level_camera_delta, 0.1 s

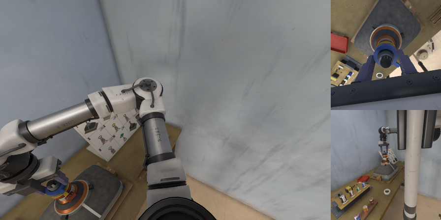R -364 444 135, -1 100 2, 90 0 44, 52. Base. Head 13 41. Camera 728, 0 66 75, 100 0 0

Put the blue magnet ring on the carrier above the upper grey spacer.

R500505500500500500491 B500500500 E501500
